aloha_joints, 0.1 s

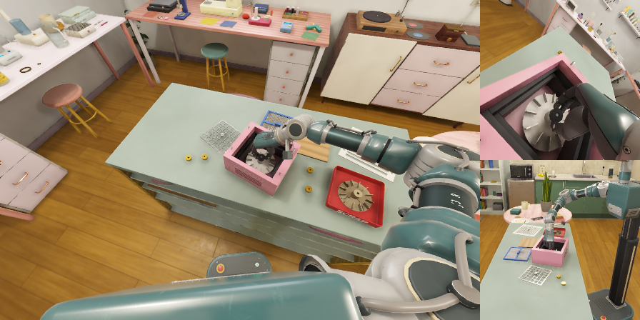R joints 61 55 -85 97 91 -41 -34, 506 -131 65, 0 0 -100, 39 92 0, 21, tips 15 26 124, 25 62 126, 6 62 125, -10 41 57, -22 42 51. Torso joints 760. Base. Head -5 58. Camera 121 -10 667, 53 -4 -85, -9 -100 0
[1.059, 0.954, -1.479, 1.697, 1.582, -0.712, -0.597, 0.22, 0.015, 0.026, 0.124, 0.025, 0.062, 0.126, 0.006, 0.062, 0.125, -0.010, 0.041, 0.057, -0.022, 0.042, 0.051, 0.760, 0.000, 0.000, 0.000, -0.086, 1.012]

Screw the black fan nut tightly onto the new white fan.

[0.991, 0.988, -1.434, 1.812, 1.186, -0.659, -0.022, 0.07, 0.017, 0.036, 0.122, 0.022, 0.055, 0.123, 0.006, 0.058, 0.123, -0.011, 0.043, 0.056, -0.021, 0.041, 0.052, 0.759, 0.000, 0.000, 0.000, -0.084, 1.009]
